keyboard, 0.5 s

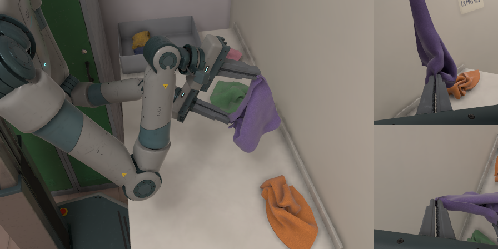R 162 584 721, 86 43 27, -41 90 -13, 4. L 112 801 770, 91 18 -38, -42 19 -89, 4. Base. Camera 1029, -1 73 68, 100 1 0

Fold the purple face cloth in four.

R> z2 L> a1 w1 x3
